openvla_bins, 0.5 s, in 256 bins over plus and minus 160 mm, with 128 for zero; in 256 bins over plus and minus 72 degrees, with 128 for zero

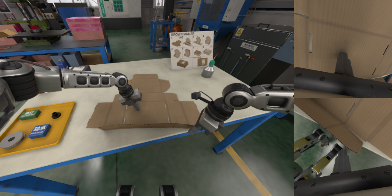R 189 140 412, -32 70 64, 60 -37 71, 0. L -53 60 574, 35 67 65, 94 -27 -23, 0. Base. Head 0 43. Camera 449, 0 -73 -68

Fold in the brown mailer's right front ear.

121 79 170 127 129 132 0 128 128 128 128 128 128 2 128 128 128 128 128
